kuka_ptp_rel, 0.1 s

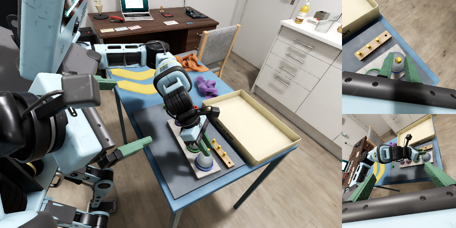R joints 121 57 -19 142 -73 88 74, 317 -166 420, 58 64 -50, 49 -77 -41, 110. L joints 118 17 -88 104 -125 71 60, 555 -52 125, 53 -32 -79, -53 -85 -1, 25. Torso joints 362. Base. Camera 356 -393 638, 12 70 -70, 99 -11 7

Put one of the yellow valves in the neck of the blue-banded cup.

L: GRIP(27.2)
